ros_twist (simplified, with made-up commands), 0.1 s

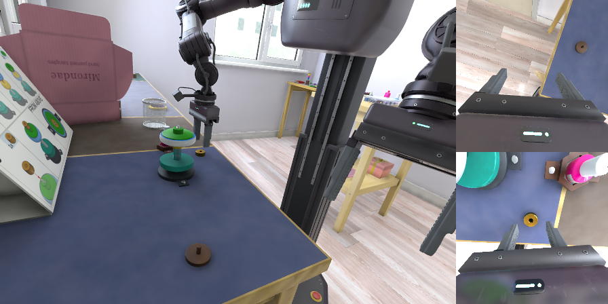R 316 -202 896, 0 0 -100, -6 -100 0, 54. L 430 336 1020, 38 1 -93, 2 -100 0, 96. Base. Camera 720 385 1173, -61 -68 -40, -77 62 12

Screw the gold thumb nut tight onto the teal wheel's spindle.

right_twist: {linear: {x: 0.000, y: 0.000, z: -0.020}, angular: {x: 0.00, y: 0.00, z: 0.00}}
right_gripper: {position: 0.054}
left_twist: {linear: {x: 0.000, y: 0.000, z: 0.000}, angular: {x: 0.00, y: 0.00, z: 0.00}}
left_gripper: {position: 0.096}
cmd_vel: {linear: {x: 0.000, y: 0.000}, angular: {z: 0.00}}
